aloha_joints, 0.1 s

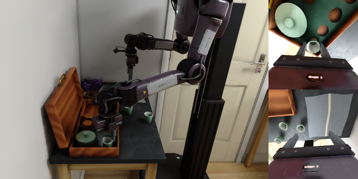R joints -13 5 -20 115 -1 -101 22, 357 -115 167, 0 0 -100, 0 -100 0, 110. L joints 10 8 18 70 -28 -80 -51, 476 357 52, 0 0 -100, -87 -50 0, 47. Torso joints 945. Base. Camera 454 1040 600, -10 -90 -41, -99 8 6
[0.167, 0.136, 0.317, 1.220, -0.490, -1.401, -0.899, 0.42, -0.229, 0.082, -0.351, 2.000, -0.019, -1.757, 0.379, 1.00, 0.945, 0.000, 0.000, 0.000]

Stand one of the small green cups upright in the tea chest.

[0.167, 0.136, 0.315, 1.218, -0.489, -1.398, -0.898, 0.56, -0.228, 0.082, -0.351, 2.000, -0.019, -1.757, 0.380, 1.00, 0.945, 0.000, 0.000, 0.000]
